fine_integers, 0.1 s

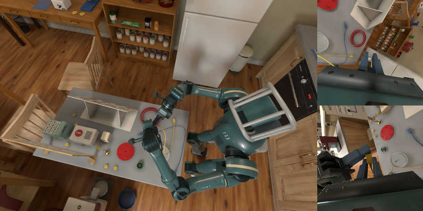R 516 74 372, 43 57 -69, -11 -73 -67, 15. L 552 82 366, 25 -64 -73, 24 -69 69, 13. Base. Camera 463 384 1151, 5 -48 -88, -98 -17 4
51602,7378,37171,-23664,3435,-4910,1493,55218,8249,36587,23564,4139,1926,1289,0,0,0

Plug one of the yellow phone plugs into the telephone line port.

51608,7382,37165,-23659,3432,-4906,0,55217,8237,36578,23556,4145,1919,2587,-1,1,0
